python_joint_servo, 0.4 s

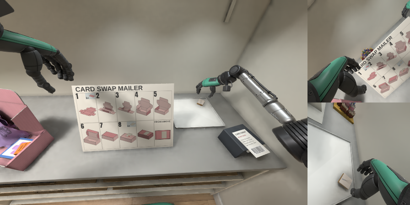R joints 65 46 -37 56 79 -66 -61, 664 -403 91, 19 -16 -97, 65 76 0, 56, tips 15 11 124, 21 83 125, 4 83 125, -12 84 121, -28 86 109. L joints 76 63 -30 124 78 -101 37, 442 235 335, 0 1 -100, -98 20 0, 51, tips 15 -14 124, 21 -80 125, 4 -81 125, -13 -81 122, -28 -83 109. Torso joints 233. Base. Head -6 33. Camera 149 -9 492, 75 -8 -66, -10 -99 1
right.servo_j([1.136, 0.797, -0.649, 0.970, 1.376, -1.152, -1.067])
right.gripper.move(0.056)
right.move_thumb(0.015, 0.011, 0.124)
right.move_index(0.021, 0.083, 0.125)
right.move_middle(0.004, 0.083, 0.125)
right.move_ring(-0.012, 0.084, 0.121)
right.move_little(-0.028, 0.086, 0.109)
left.servo_j([1.331, 1.105, -0.532, 2.157, 1.357, -1.762, 0.640])
left.gripper.move(0.051)
left.move_thumb(0.015, -0.014, 0.124)
left.move_index(0.021, -0.080, 0.125)
left.move_middle(0.004, -0.081, 0.125)
left.move_ring(-0.013, -0.081, 0.122)
left.move_little(-0.028, -0.083, 0.109)
torso.move(0.233)
base.move(0.000, 0.000, 0.000)
head.move(-0.102, 0.579)

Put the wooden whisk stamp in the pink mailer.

right.servo_j([1.068, 0.792, -0.639, 0.970, 1.381, -1.095, -1.094])
right.gripper.move(0.053)
right.move_thumb(0.015, 0.013, 0.124)
right.move_index(0.021, 0.080, 0.125)
right.move_middle(0.004, 0.080, 0.125)
right.move_ring(-0.012, 0.081, 0.121)
right.move_little(-0.028, 0.084, 0.109)
left.gripper.move(0.052)
left.move_ring(-0.013, -0.080, 0.122)
head.move(-0.099, 0.579)
